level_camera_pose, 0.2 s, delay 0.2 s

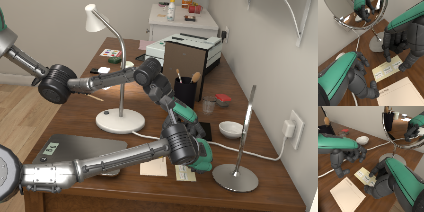R 102 478 758, -28 76 58, 90 0 44, 14, tips 15 26 124, 15 67 125, 6 44 74, -10 40 66, -22 39 60. L 103 481 833, 0 100 -7, -100 0 -4, 26, tips 16 -18 107, 16 -76 107, 6 -43 74, -9 -40 66, -21 -39 60. Base. Camera 529, 4 41 91, 100 -9 0
R525620440472576558590500544014t500500500i500500500m500500500r500500500l500500500 L526620458500600493400500496026t500500500i500500500m500500500r500500500l500500500 B500500500

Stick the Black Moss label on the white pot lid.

R529626439475578557591499541014t499500500l501499499 L527622458500600493400500496026m500500499
